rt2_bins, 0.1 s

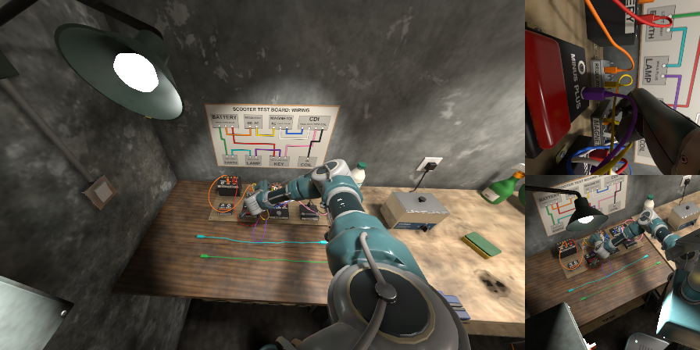R 565 -472 55, -9 -74 -66, 96 -24 14, 0, tips 10 40 123, 16 60 126, 7 45 64, -10 42 57, -22 41 52. Base. Camera 118 -57 717, 58 -47 -66, -63 -77 0

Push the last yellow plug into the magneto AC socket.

0 128 133 136 128 128 128 245 127 122 130 127 133 130 128 130 128 128 129 127 127 128 127 128 128 128
